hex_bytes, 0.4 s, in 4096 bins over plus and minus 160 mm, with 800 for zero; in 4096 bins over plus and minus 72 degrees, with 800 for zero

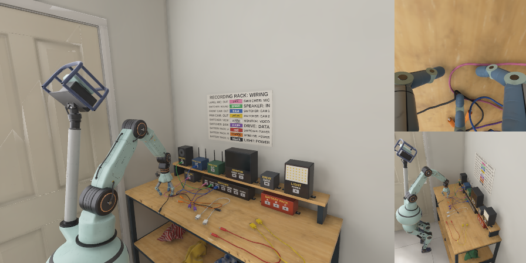R -240 614 1285, 1 100 0, 93 -1 36, 66, tips 0 -39 141, 34 20 141, -39 22 143. Base. Camera 628, -1 15 99, 100 5 0

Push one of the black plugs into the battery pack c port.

7FB80B7D080080080083780080080080080080082B7E87F2800800800
